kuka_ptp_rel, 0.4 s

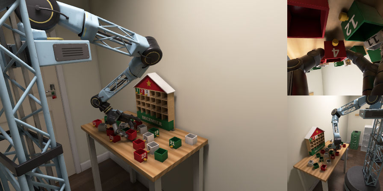R joints 26 105 41 113 48 -96 -74, 482 6 60, 22 -62 -76, 97 9 20, 46, tips 0 -37 176, 30 111 168, 0 33 178, -30 112 167. Torso joints 859. Camera -294 -697 562, 78 57 -25, 57 -82 -7

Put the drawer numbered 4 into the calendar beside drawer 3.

PTP_REL {A1 -0.75, A2 -9.01, A3 -0.64, A4 9.29, A5 -3.21, A6 0.10, A7 -7.60}
GRIP(30.8)
SET_thumb({thumb_x 0.0, thumb_y 1.6, thumb_z -0.5})
SET_index({index_x 0.0, index_y -7.4, index_z 5.1})
SET_middle({middle_x 0.0, middle_y -2.3, middle_z -1.0})
SET_ring({ring_x 0.0, ring_y -9.4, ring_z 5.4})
